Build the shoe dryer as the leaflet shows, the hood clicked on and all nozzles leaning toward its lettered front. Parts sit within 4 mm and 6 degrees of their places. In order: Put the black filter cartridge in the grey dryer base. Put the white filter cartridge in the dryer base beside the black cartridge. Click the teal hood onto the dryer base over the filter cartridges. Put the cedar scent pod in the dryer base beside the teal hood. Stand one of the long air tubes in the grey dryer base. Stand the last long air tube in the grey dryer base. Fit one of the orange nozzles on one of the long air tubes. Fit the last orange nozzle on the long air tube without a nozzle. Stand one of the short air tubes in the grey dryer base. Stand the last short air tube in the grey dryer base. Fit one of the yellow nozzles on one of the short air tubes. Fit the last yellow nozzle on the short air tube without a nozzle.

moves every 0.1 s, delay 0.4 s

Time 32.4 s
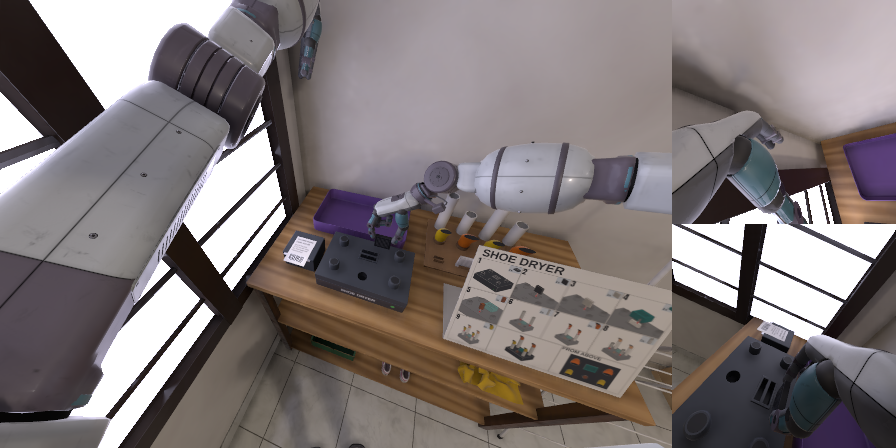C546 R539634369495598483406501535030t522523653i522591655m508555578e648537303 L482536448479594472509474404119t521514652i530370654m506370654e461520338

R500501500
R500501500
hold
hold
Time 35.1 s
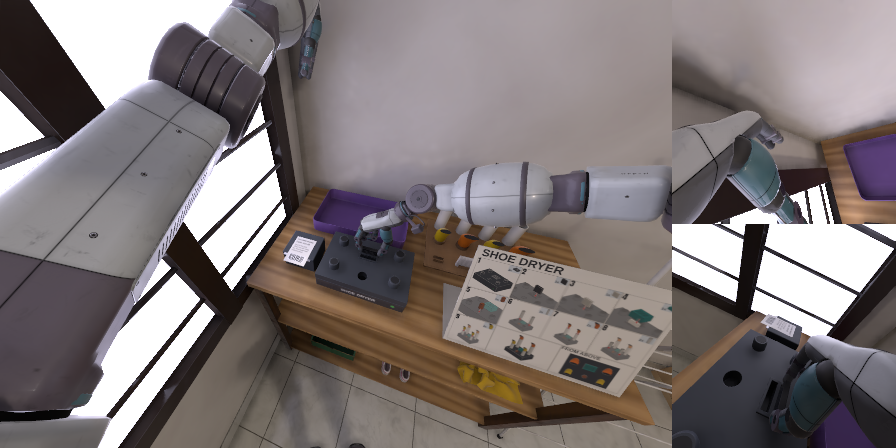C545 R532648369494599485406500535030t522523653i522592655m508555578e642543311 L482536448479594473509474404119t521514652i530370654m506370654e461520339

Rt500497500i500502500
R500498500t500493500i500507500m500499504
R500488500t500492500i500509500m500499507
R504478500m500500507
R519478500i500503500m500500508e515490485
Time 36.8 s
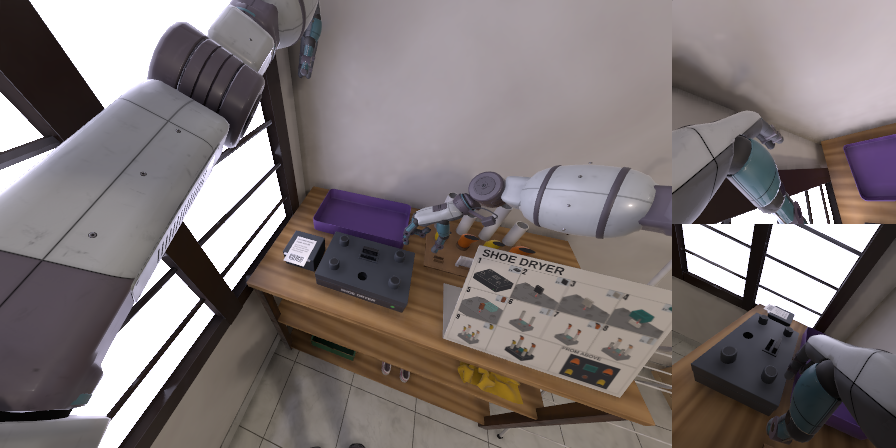C546 R575641367494599485406500534046t521512653i521603655m508554593e661542286 L481536448479594473509474404119t521514652i530370654m506370654e460520338

R548507498e505502488
R545508498e504503491
R541507499e503502493
R530510498
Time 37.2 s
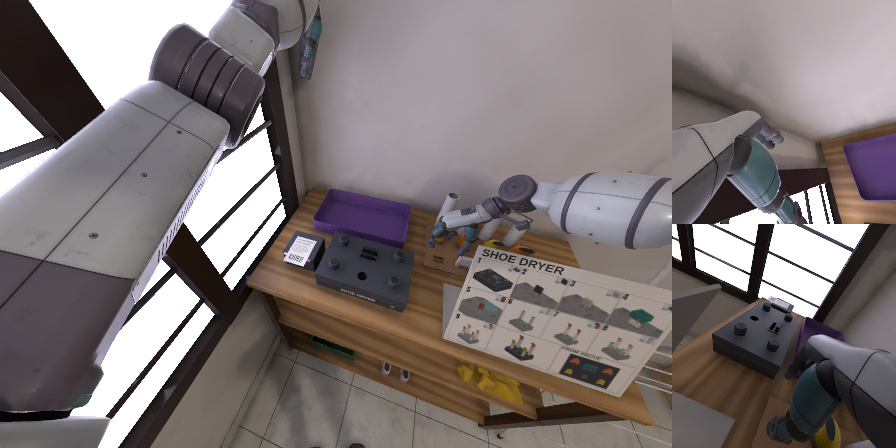C546 R597643366494599485406500534046t521512653i521603655m508554593e665543277 L482536448479594473509474404119t521514652i530370654m506370654e460520338

R518509499
R508506500
hold
R500500500
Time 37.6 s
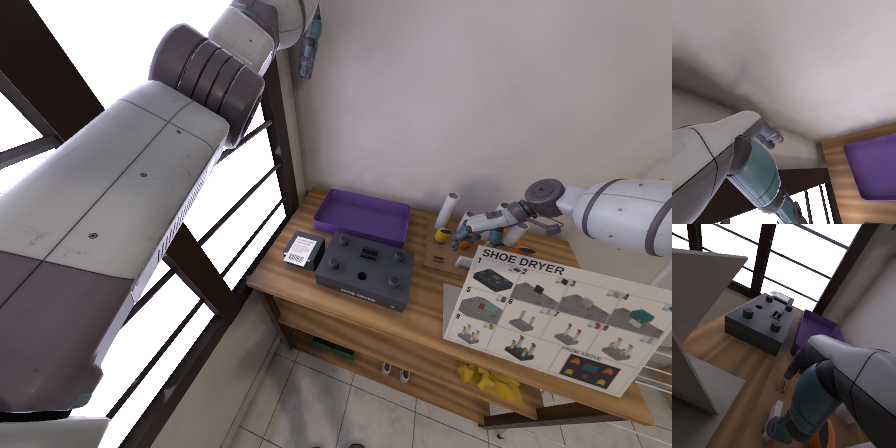C545 R616647366494598484406499534046t521512653i521603655m508554593e667544272 L482536448479594473509474404119t521514652i530370654m506370654e460520339

R500500500
hold
hold
R500510501
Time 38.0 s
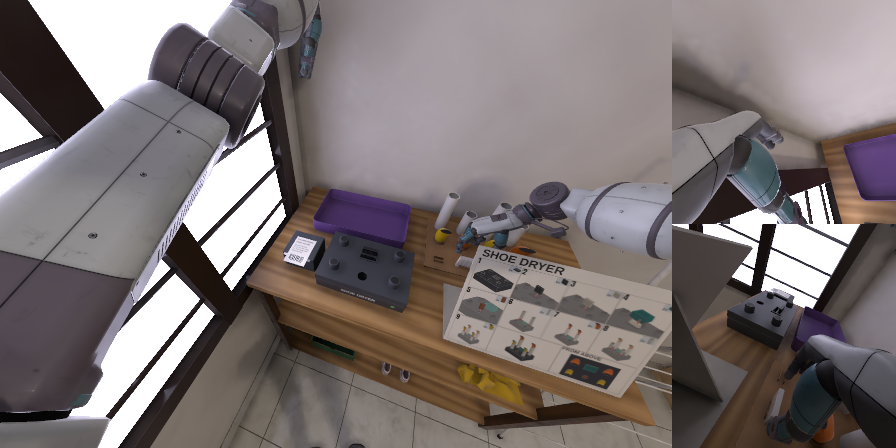C546 R619649365494599484406500533046t521512653i521603655m508554593e667545272 L482536448479594473509474404119t521514652i530370654m506370654e460520338

R499520501500499499500
R499522501
R500517501500500500500
R501510500
hold
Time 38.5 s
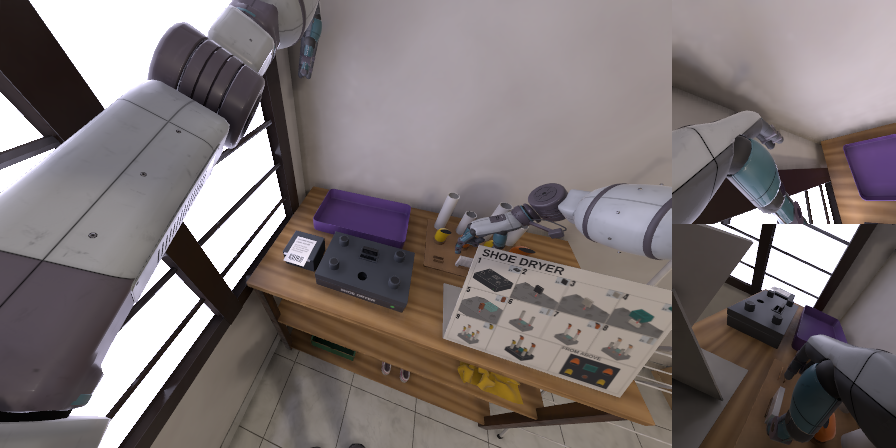C545 R619652366494598484406500533046t521512653i521603655m508554593e667546272 L482535448479594473509474404119t521514652i530370654m506370654e460520339

hold
hold
Rt500502500i500498500
R500501500t500505500i500495500
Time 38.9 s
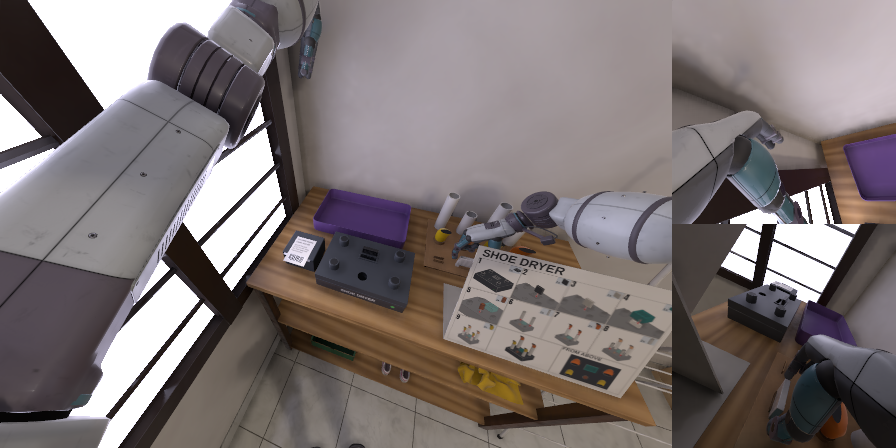C546 R619658366494598483406500533046t521512653i521603655m508554593e666549275 L482536448479594473509474404119t521514652i530370654m506370654e460520338

R500501500
Rt500505500i500495500
Rt500504500i500495500
Rt500504500i500495500
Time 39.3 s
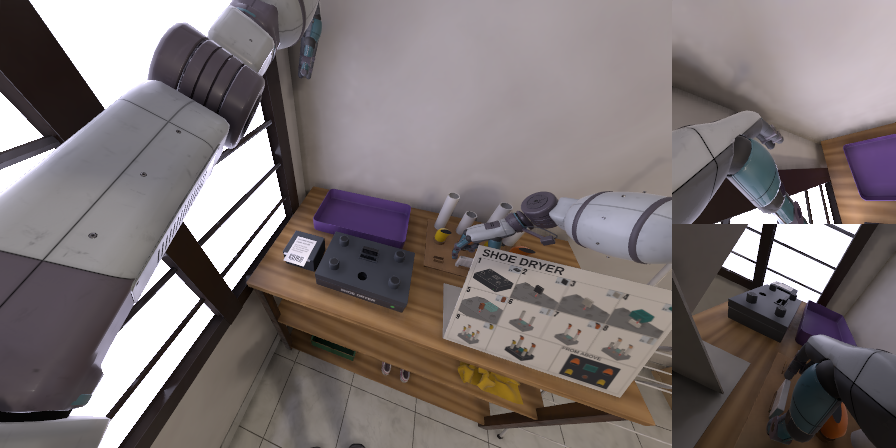C545 R619658366495599484406500533045t521513653i521602655m508554593e666549275 L482536448479594473509474404119t521514652i530370654m506370654e460520338

Rt500504500i500495500
Rt500504500i500495500
Rt500504500i501495500
Rt501505499i501494499m500500499
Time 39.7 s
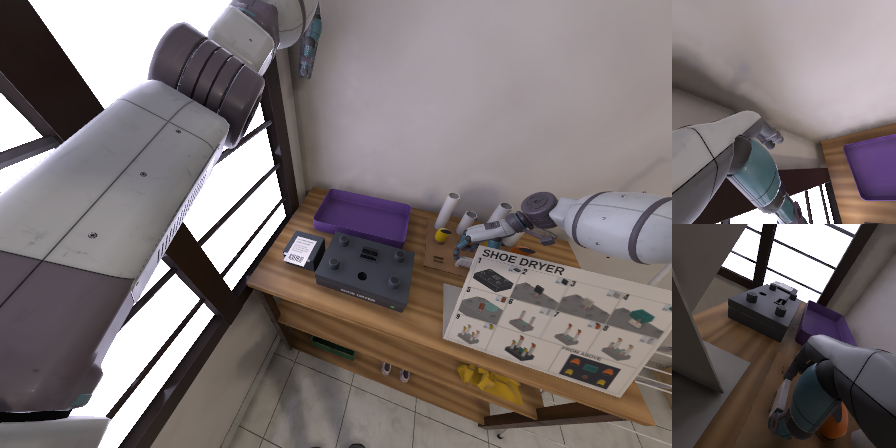C545 R619658366495599484406500533036t521519653i522596655m508554593e666549275 L482535448479594473509474404119t521514652i530370654m506370654e460520338

Rt501512498i502488498m500500496
R500499500t501517497i502483497
R499491500m500500496
R496481500t501518497i502482496m500500496e503491496
R485475500m500500496e503488496
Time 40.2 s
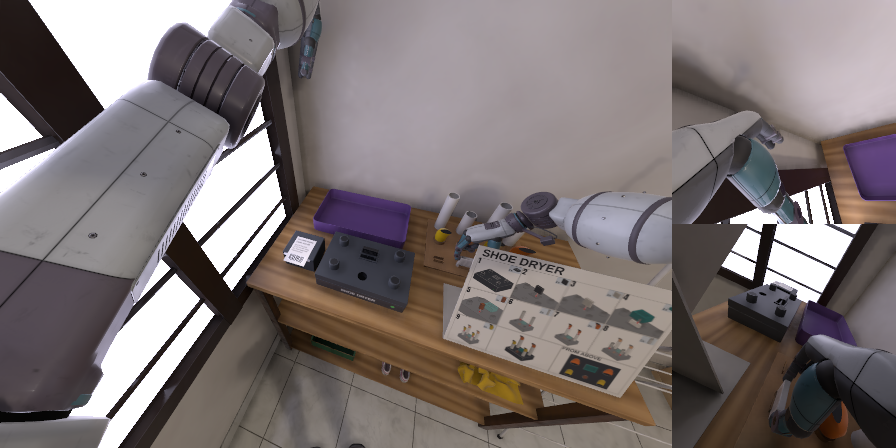C546 R619658366495599484406500533031t521521653i522592655m508554593e666549275 L482536448479594473509474404119t521514652i530370654m506370654e460520338

R471474499m500500496e502490497
R460475499e500492500
R454476500t501519497i502483497m500500496e499492503
R451477500e497493507
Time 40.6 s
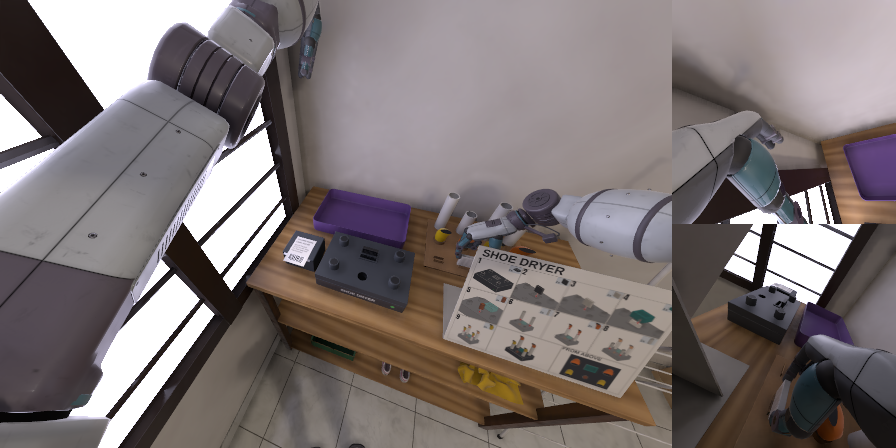C546 R618654366495599484406500533030t522522653i522591655m509555587e666547274 L482535448479594473509474404119t521514652i530370654m506370654e460520338

R450479499499501501500m500500496e496494510
R449479500e495493512
R448483499m500501498e493494515
R447485499e491494518
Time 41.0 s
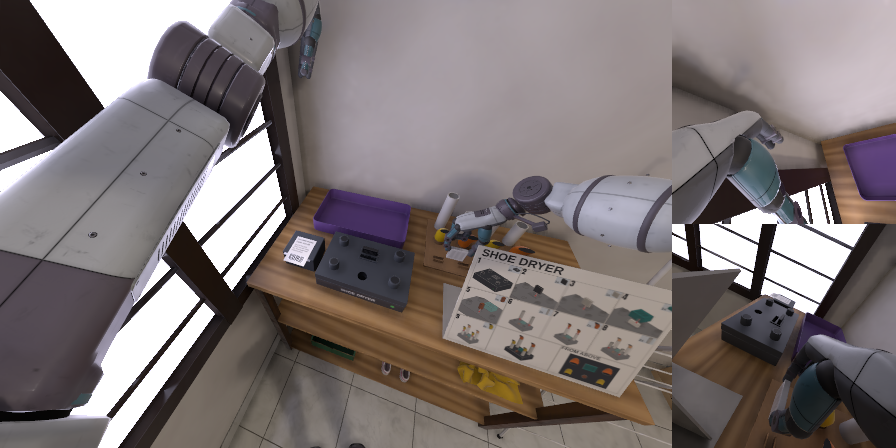C545 R603643366495599484406501533030t522522653i522591654m509555583e667543274 L482535448479594473509474404119t521514652i530370654m506370654e461519339

R447487499e489494521
R446493498e487495524
R446496498e484496526
R446499499501501501500e481496528
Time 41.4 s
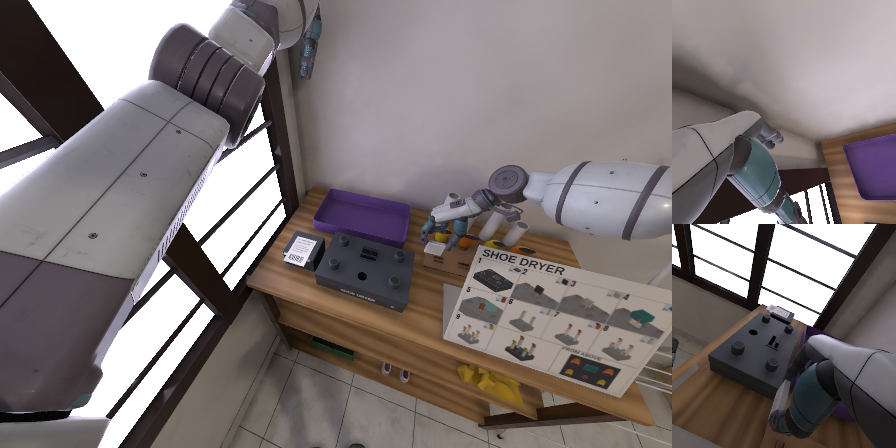C545 R581634365495598483406501534030t521523653i522591655m509555579e664540279 L482536448479594472509474404119t521514652i530370654m506370654e460520338

R447505498e479497530
R450512497e476501532
R456514501
R470514502
